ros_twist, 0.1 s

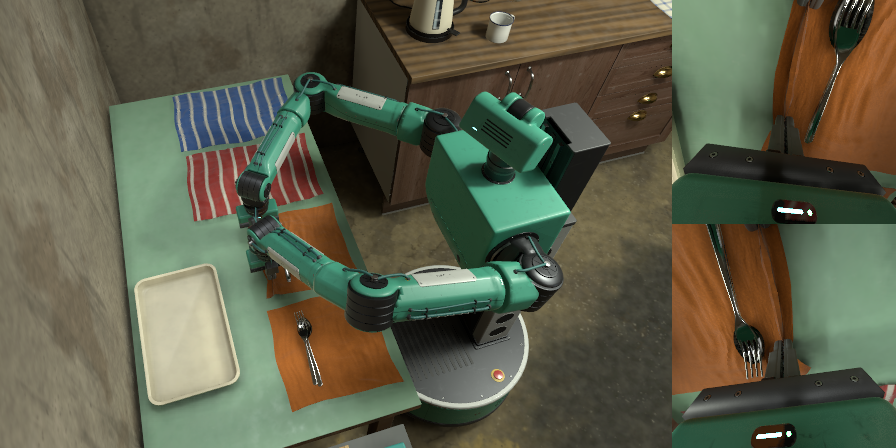R 611 -235 813, 0 2 -100, 100 -2 0, 2. L 614 -91 814, -1 -5 -100, -100 2 1, 2. Base. Camera 721 729 2139, -20 -56 -80, -95 31 2

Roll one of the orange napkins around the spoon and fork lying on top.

right_twist: {linear: {x: -0.009, y: 0.001, z: 0.000}, angular: {x: 0.00, y: 0.00, z: 0.00}}
right_gripper: {position: 0.003}
left_twist: {linear: {x: -0.010, y: 0.001, z: 0.010}, angular: {x: 0.00, y: 0.00, z: 0.00}}
left_gripper: {position: 0.003}
cmd_vel: {linear: {x: 0.000, y: 0.000}, angular: {z: 0.00}}
